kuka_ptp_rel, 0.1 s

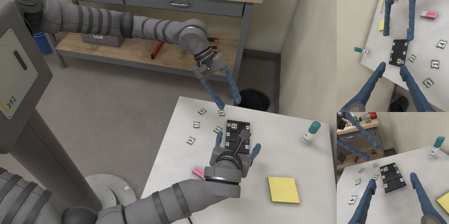R joints 53 16 -42 60 -113 69 -74, 721 3 907, 29 79 -54, 94 -34 1, 105. L joints 55 35 -50 91 -144 79 -81, 697 140 950, 52 -40 -76, -81 5 -58, 45. Camera 582 -449 1592, -10 63 -77, 99 10 -5

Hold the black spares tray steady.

R: PTP_REL {A1 0.13, A2 1.03, A3 0.07, A4 1.37, A5 0.10, A6 0.61, A7 0.64}
